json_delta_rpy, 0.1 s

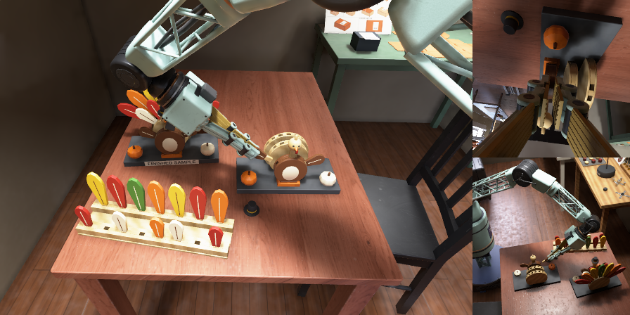R 571 -579 141, -73 -1 -68, 1 -100 0, 6. Base. Camera 608 4 616, 0 -76 -65, -100 -1 2

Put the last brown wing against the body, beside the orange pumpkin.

{"arm": {"grip": 0.00}}
